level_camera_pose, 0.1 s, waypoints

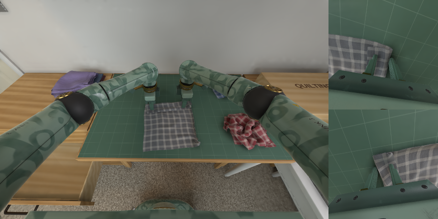R 104 509 451, 0 100 0, 5 0 -100, 33. L -67 509 434, 0 100 0, -4 0 100, 33. Base. Head 0 52. Camera 1323, 0 78 62, 100 0 0
R526627363500600500505500400033 L483627359500600500496500600033 B500500500 E500500

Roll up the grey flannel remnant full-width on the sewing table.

R526628362500600500505500400033 L483628358500600501496499600035
